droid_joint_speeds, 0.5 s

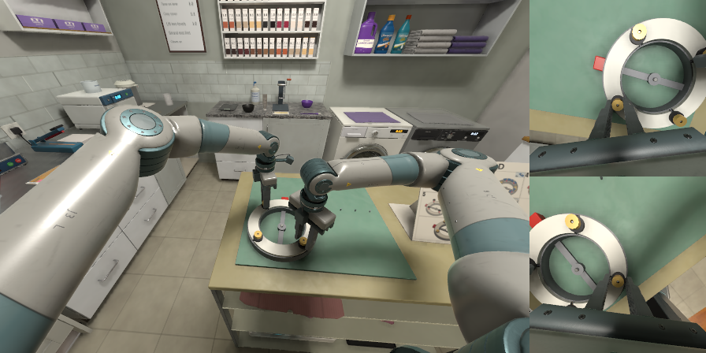R joints 86 53 -90 135 -94 90 151, 434 -234 906, 0 0 -100, -93 -36 0, 37. L joints 105 -12 -121 63 -60 68 155, 636 -159 905, 0 0 -100, -100 1 0, 24. Torso joints 677. Base. Camera 141 -25 1416, 78 -20 -60, -26 -97 0

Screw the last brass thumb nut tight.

[0.04, 0.00, -0.04, 0.00, 0.02, -0.02, -2.12, 0.71, -0.12, 0.06, 0.23, 0.01, -0.26, 0.15, -2.06, 1.00, -0.003, 0.000, 0.000, 0.000]
